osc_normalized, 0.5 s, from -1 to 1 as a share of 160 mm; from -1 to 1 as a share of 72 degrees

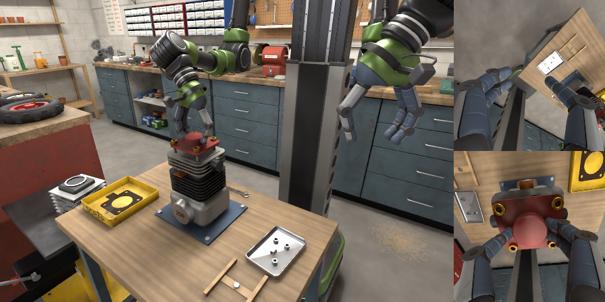R 548 -97 268, 1 -1 -100, -1 -100 1, 49, tips 0 -33 145, 12 33 147, -12 33 146. L 539 335 366, 0 0 -100, 59 -81 0, 53, tips 0 35 146, 12 -36 146, -12 -36 147. Base. Camera 1027 395 549, -70 -56 -44, -61 79 -4

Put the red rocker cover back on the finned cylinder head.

[0.010, -0.005, -0.012, 0.000, 0.000, 0.000, 0.46, 0.000, 0.000, 0.000, 0.000, 0.000, 0.000, 0.000, 0.000, 0.000, 0.000, 0.000, 0.000, 0.000, 0.000, 0.000, 0.15, 0.000, 0.000, 0.000, 0.000, 0.000, 0.000, 0.000, 0.000, 0.000, 0.000, 0.000, 0.000]
